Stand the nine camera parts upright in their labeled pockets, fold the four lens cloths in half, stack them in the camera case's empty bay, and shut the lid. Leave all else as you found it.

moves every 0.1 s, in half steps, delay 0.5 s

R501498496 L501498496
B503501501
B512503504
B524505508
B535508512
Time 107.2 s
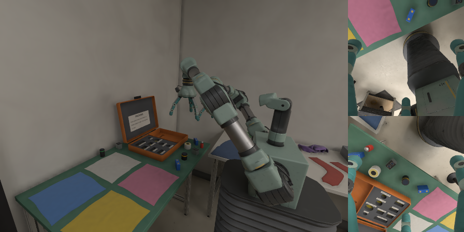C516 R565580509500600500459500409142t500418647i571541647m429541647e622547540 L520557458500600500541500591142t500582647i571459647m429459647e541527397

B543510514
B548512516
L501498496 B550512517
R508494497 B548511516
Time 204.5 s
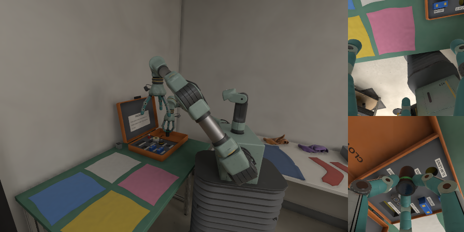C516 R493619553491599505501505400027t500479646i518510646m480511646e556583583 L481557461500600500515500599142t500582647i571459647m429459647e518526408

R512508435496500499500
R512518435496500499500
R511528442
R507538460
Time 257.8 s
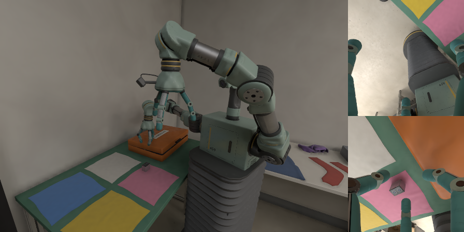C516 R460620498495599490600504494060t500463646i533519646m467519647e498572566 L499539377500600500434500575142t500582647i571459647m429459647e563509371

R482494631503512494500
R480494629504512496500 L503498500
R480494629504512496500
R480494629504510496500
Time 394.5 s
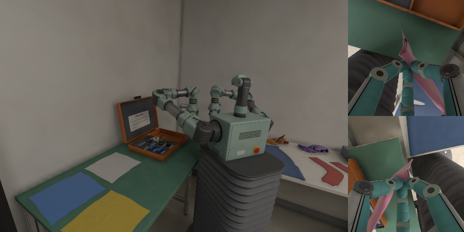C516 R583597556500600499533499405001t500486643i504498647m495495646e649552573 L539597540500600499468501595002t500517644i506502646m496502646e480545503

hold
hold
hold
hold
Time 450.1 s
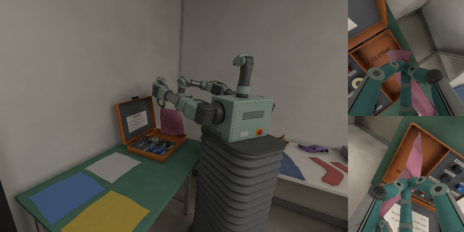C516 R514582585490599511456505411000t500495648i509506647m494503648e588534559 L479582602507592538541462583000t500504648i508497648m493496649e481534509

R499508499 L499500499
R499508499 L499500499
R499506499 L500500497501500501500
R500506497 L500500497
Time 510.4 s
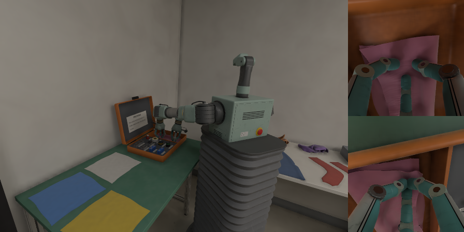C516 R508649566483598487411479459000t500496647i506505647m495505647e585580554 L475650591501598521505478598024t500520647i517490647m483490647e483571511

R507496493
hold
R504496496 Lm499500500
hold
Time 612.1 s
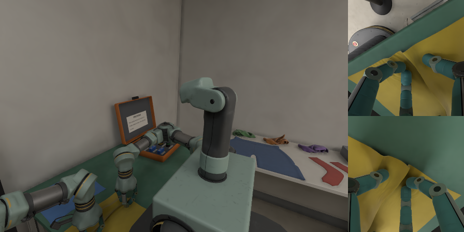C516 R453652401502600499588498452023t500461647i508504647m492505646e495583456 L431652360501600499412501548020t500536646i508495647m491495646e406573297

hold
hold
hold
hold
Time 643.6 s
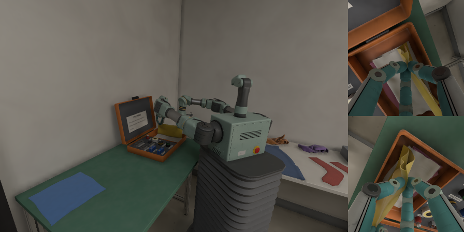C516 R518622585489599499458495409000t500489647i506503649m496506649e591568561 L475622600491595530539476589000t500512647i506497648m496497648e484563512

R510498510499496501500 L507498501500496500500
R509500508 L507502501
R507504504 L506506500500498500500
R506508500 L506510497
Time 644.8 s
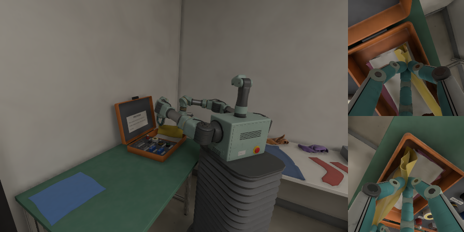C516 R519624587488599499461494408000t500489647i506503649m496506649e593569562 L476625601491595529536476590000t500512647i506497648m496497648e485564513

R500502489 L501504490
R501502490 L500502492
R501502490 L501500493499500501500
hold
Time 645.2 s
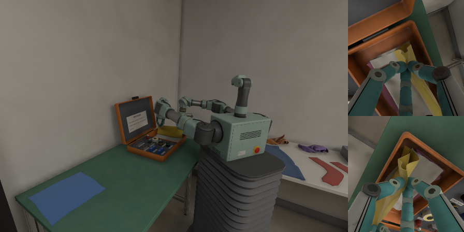C516 R518626586488599499461494408000t500489647i506503649m496506649e592570562 L475626600490595529537477590000t500512647i506497648m496497648e484565512

R503500494 L503498494
L503498497
hold
hold
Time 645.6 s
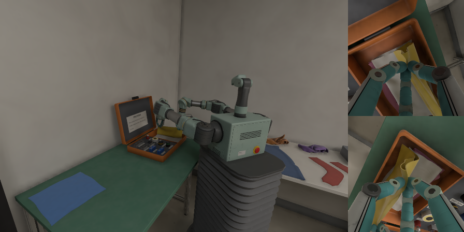C516 R518627584488599499460494409000t500489647i506503649m496506649e592571562 L474628599491595529537477590000t500512647i506497648m496497648e483565511

hold
hold
R504498496 L504496496
R503498494 L503498494499500499500
R501498493 L500498492
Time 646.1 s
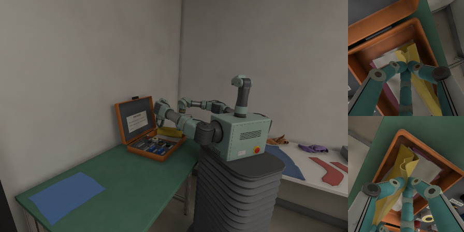C516 R517627584488599499460494409000t500489647i506503649m496506649e592571562 L474628599490596528538478590000t500512647i506497648m496497648e483565511

R500500492 L498498490
R500502489 L497496486
R498502487 L497496483497500500500
R497502486499500499500 L495496482
R495504485 L495498482496500499500
R497504483499498499500 L494498480
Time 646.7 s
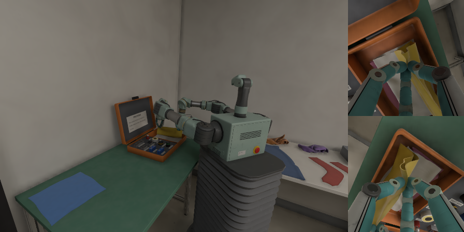C516 R517627583488599499460494409000t500489647i506503649m496506649e592571562 L474628598491596527537478590000t500512647i506497648m496497648e483565511

R497504483 L494498480
R497504483 L495498482499500499500
R498504485497500500500 L497496483
R498502487 L497496486497498500500
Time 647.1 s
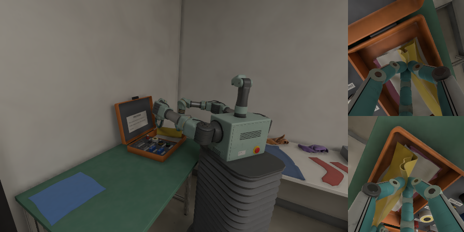C516 R516628582489599498460494409000t500489647i506503649m496506649e591571562 L472628596491596526537479590000t500512647i506497648m496497648e481565510

R498500490 L498496487497498500500
R500500492500498500500
L501498493
hold
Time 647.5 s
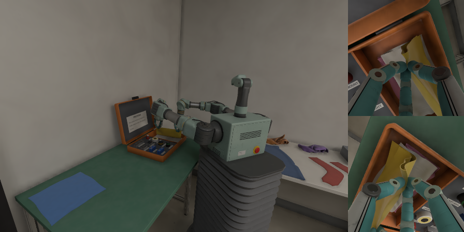C516 R515629579489599498461494408000t500489647i506503649m496506649e589572561 L471629593492597525537480591000t500512647i506497648m496497648e479565508

hold
hold
hold
R504498496 L504498496
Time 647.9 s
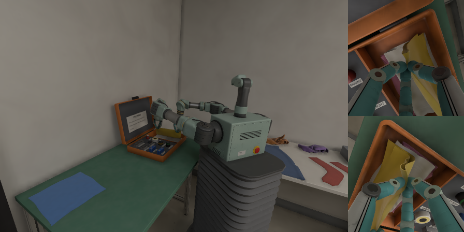C516 R514630578489599496461493408000t500489647i506503649m496506649e588573560 L470628592492597523536481591000t500512647i506497648m496497648e478564507

R503500494 L503498494499502499500
R501502490500502500500 L501500493
R500504489 L500502492
R498504487 L500506492499502499500
R500506486497502500500 L498508490
R497508483 L497510489497502500500
R496512480497504500500 L495510487497504500500
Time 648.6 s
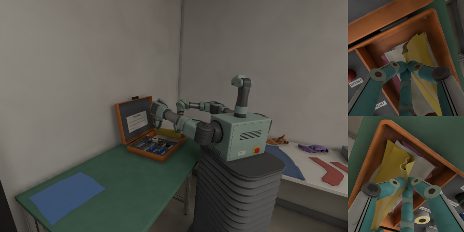C516 R514630577489599497462493408000t500489647i506503649m496506649e588573560 L470629591492597523536481591000t500512647i506497648m496497648e478564506

R496512480 L497512486496504499500
R496512480499502499500 L497512486496504499500
R496512480499502499500 L497514486
R496512480 L497514486497504500500
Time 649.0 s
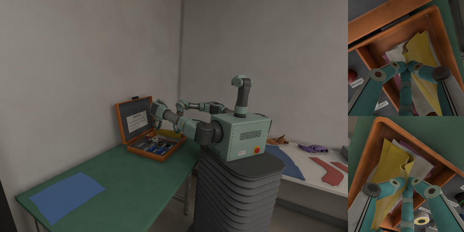C516 R513631576490599496461493408000t500489647i506503649m496506649e588574559 L469630590493597522537482591000t500512647i506497648m496497648e477565506

R496514480500502500500 L497516486
R495514482500502500500 L498516487497504500500
R497514483 L497516489
R497514483500502500500 L498516490497504497500
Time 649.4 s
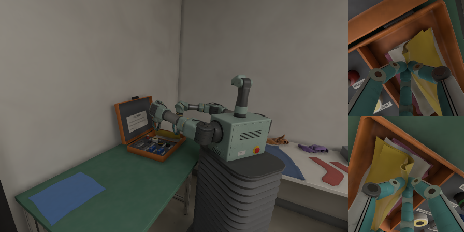C516 R512634573490599495459491409000t500489647i506503649m496506649e587575559 L468632588494598520539483591000t500512647i506497648m496497648e477566505

R498514485 L498514490
R497512486 L500514489499502499500
R498510487 L500510492
R500506489501502501500 L500508492499502501500
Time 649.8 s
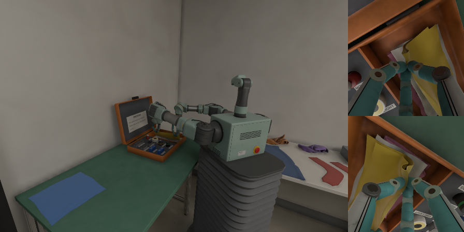C516 R510636570490599495458491410000t500489647i506503649m496506649e585577558 L467636586495598519541485590000t500512647i506497648m496497648e476568505

R501504490
R503502494 L501502496
hold
hold
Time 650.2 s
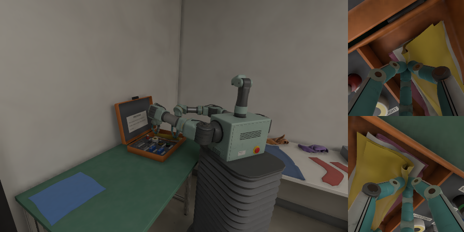C516 R509639568490599495457491410000t500489647i506503649m496506649e584579557 L466639585496598518542485589000t500512647i506497648m496497648e475570504

hold
hold
hold
hold
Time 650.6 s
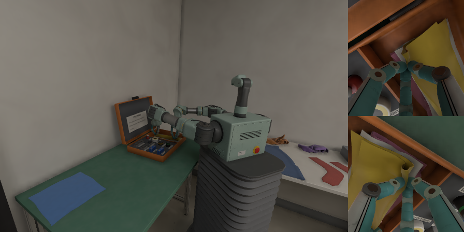C516 R508641566490599496457492410000t500489647i506503649m496506649e584580557 L466640584496598517543486589000t500512647i506497648m496497648e475570504

R501496499
hold
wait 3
R506498497
R504498496499500501500
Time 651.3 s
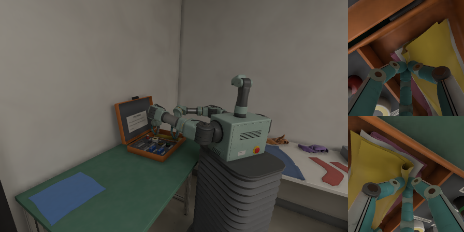C516 R508641566490599496457492410000t500489647i506503649m496506649e584580557 L466641584496598517543486589000t500512647i506497648m496497648e475570504

R503500494 L503498497
R501500493 L501500496
R501502493 L500500494497502500500
R500502492497502500500 L501502493
R500502492
R501502493 L503500494499500501500
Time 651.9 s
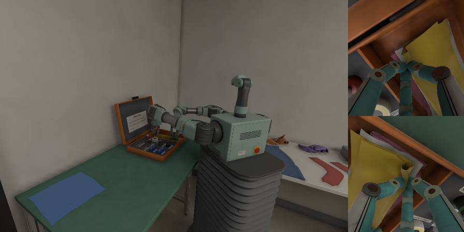C516 R508641566490599495457491410000t500489647i506503649m496506649e584580557 L466640584496598517543486589000t500512647i506497648m496497648e475570504

R501500493 L501500496
L501498496
R504498496
hold
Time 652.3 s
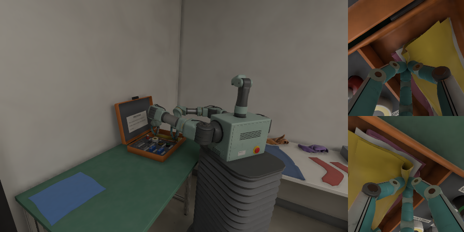C516 R507642565490599494456490411000t500489647i506503649m496506649e584581556 L465641584496599516544487589000t500512647i506497648m496497648e475571504

hold
hold
Rm523483482
Rt500512493i482490487m515488487 Lt500488493i484509488m515509488
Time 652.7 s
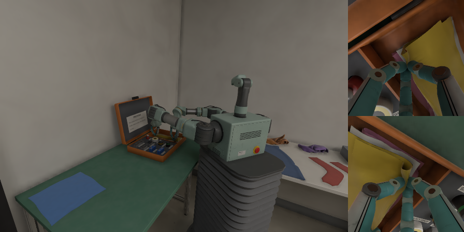C516 R507642564490599494456490411000t500489647i506503649m496506649e583581556 L465642583496599516544488589000t500512647i506497648m496497648e475571504

Rt500502497i497499494m501496494 Lt500498497i497501495m501501495
Rt500495499i508505497m489503498 Lt500504499i507496498m490495498
Rt500494500i509506498m489503498 Lt500506500i509495499m489494499
Rt500493501i509506500m490504500 Lt500506501i508495500m490495500
Rt500497500i504503500m495502500 Lt500502501i504497501m495497501
Ri501500500m499501500
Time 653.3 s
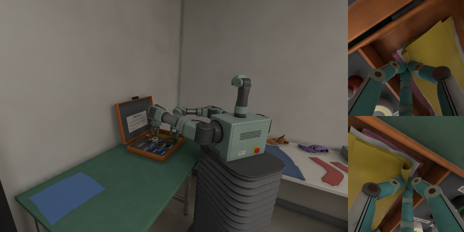C516 R507642564490599494456490411001t500489647i506503649m496506649e583581556 L465642583496599516544488589000t500512647i507497648m496497648e475571504

Rt500501500
Lm501500500
hold
hold
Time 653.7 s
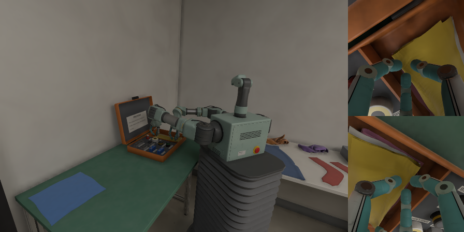C516 R507642564490599494456490411019t500482647i515509646m485509646e583581556 L465642583496599516544488589018t500517647i514492646m485492646e475571504

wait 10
R504488498 L506488497
R506478500 L506478497
R508462500501498501500e499488499 L507464498e506494505
R510450501503498500500 L510452501499498501500e515480514
R517438502504496498500 L517440502497496500500
R527430506504494498500 L528430505496494502500
R547426514504492498500 L546426507496492502500
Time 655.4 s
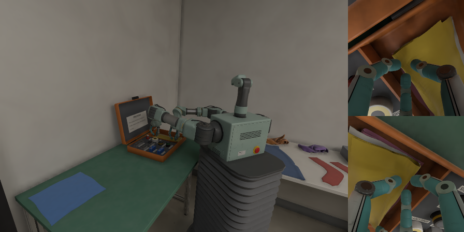C516 R507642564490599494456490411018t500483647i515508646m485509646e583581556 L465641583496599516544488589018t500517647i515491647m485491647e475571504

R567428522504490498500 L564428511496490502500
R583436528504488498500 L578436513494488500500
R593442532504486498500 L585442511494486500500
R597448533504484498500 L590448513494486500500
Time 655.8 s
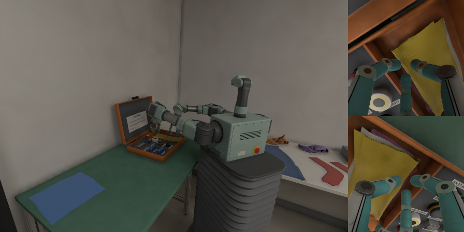C516 R508634565490599495457491410018t500483647i515508646m485509646e584577557 L467633584495599515543489590018t500517647i515491647m485491647e476567504

R597452533504484498500 L591452511494486500500
R599454532503486500500 L590452513494486500500
R599456532503486500500 L591454511493486499500
R600456533501486499500 L592454512493484499500
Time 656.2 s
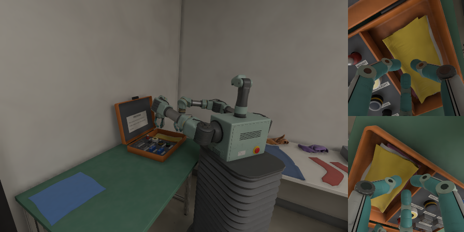C516 R517623568491600497462494408018t500483647i515508646m485509646e593569563 L475623585494599512538491592018t500517647i515491647m485491647e480559507

R597456533503486497500 L594456511494484500500
R590460532503486497500 L587460510494486500500
R579464527504488498500 L577464509494488500500
R566470523503490500500 L562470506496490499500
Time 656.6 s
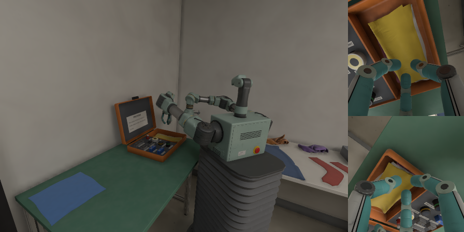C516 R535614575491600499471496404018t500483647i515508646m485509646e608563570 L491614588493599508529495595018t500517647i515491647m485491647e488553512

R553474517503492500500 L550476505497492500500
R540480513501494499500 L537480502499494499500
R527486509501496499500 L527486500
R516492504
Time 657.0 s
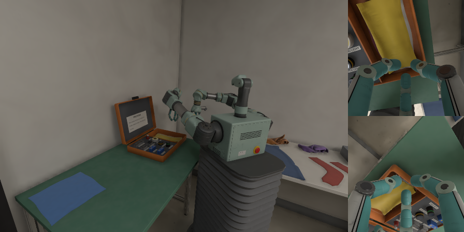C516 R549608580492600500478498402018t500483647i515508646m485509646e624557573 L505608590493600504522498598018t500517647i515491647m485491647e498548517

R506494500500498500500
hold
hold
hold
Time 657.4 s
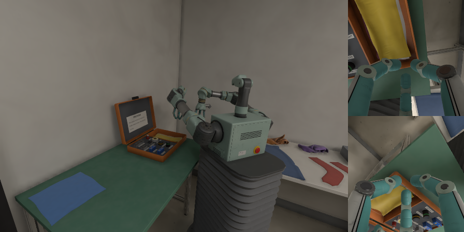C516 R560604584492600501484500401018t500483647i515508646m485509646e633554574 L515604592493600501516500599018t500517647i515491647m485491647e505546521

hold
hold
R498498496 L497498494
R497498497
hold
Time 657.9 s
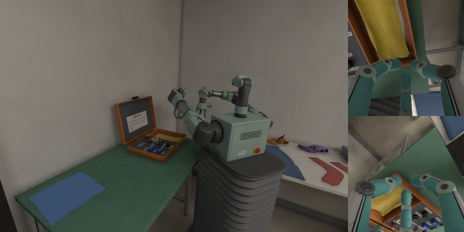C516 R561603585492600501485500401018t500483647i515508646m485509646e635553574 L516603592493600501516500599018t500517647i515491647m485491647e507546521

hold
L501498496
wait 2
B498502504
B491509515
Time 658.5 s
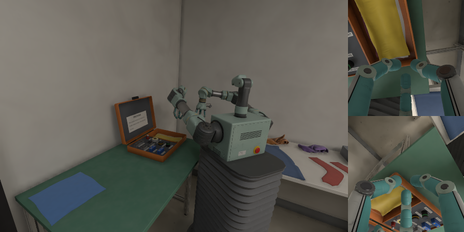C516 R561603585492600501485500401018t500483647i515508646m485509646e634553574 L515603592493600501516500599018t500517647i515491647m485491647e506546521

B481518533
R494494486 B470527549
B463533561
B460537566
L503498491 B461536566
B465531558
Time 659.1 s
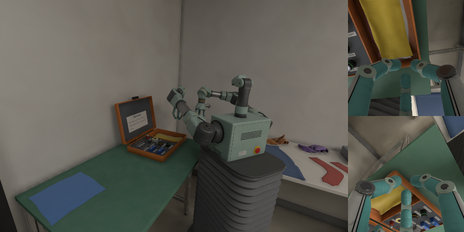C516 R557604583492600500487499401018t500483647i515508646m485509646e632553573 L512604588493600500513501599018t500517647i515491647m485491647e504546518

B473523545
B484514527
B494507511
B500507504
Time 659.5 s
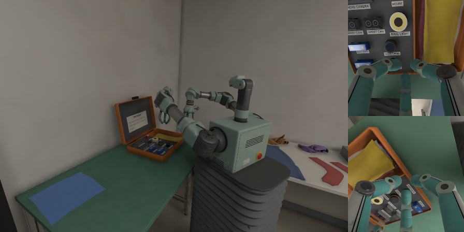C516 R532603555493600500503500400018t500483647i515508646m485509646e606553559 L486603554493600500498500600018t500517647i515491647m485491647e489545483

B501514506
B499524511
B497534516
B496543520
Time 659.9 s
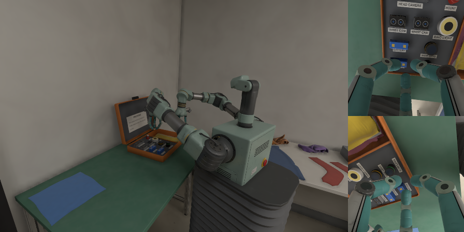C516 R514603530493600499516500401018t500483647i515508646m485509646e588554545 L470603522493600500485499599018t500517647i515491647m485491647e483546455

B496551523
B495556525
B495561528
B495565530
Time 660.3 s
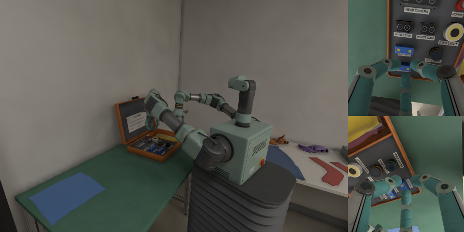C516 R508604527492600497518499402018t500483647i515508646m485509646e582554541 L463604518493600498482501598018t500517647i515491647m485491647e478546449

B495568532
L500496492 B494570533
B493570533
B493570532
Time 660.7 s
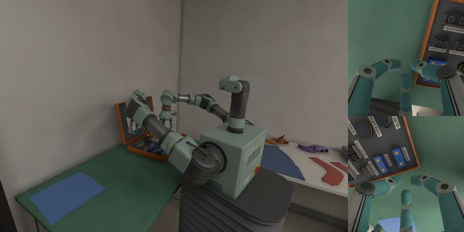C516 R485603503493600498525500403018t500483647i515508646m485509646e560553525 L441603491493600498476500597018t500517647i515491647m485491647e462546426

B494567531
B495564530
B495559528
B496553525
